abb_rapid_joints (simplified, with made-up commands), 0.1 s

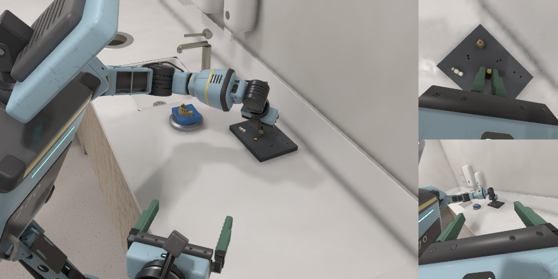R joints 76 38 -15 104 -59 72 -36, 488 -151 400, 3 100 -7, 100 -3 1, 110. L joints 68 59 -37 78 38 -89 -100, 540 615 53, 14 47 -87, 96 -29 0, 15. Torso joints 414. Base. Camera 604 -612 917, -16 78 -61, 97 23 5
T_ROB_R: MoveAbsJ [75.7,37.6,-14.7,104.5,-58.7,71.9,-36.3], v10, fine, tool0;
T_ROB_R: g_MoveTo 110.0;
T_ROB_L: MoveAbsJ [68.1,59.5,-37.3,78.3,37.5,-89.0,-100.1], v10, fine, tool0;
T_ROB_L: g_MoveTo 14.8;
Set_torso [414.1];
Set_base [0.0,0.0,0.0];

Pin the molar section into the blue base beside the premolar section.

T_ROB_L: MoveAbsJ [68.3,59.6,-37.3,78.4,37.7,-89.3,-100.2], v30, fine, tool0;
T_ROB_L: g_MoveTo 0.0;
Set_base [0.1,-0.1,0.0];
